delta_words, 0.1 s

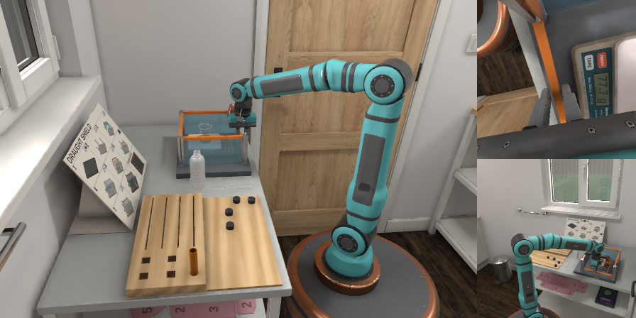R 31 710 1379, 0 100 0, -99 0 -11, 20. Base. Camera 1572, 1 50 87, 100 -2 0

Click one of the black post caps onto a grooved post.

R left 1 up 9 B500500500
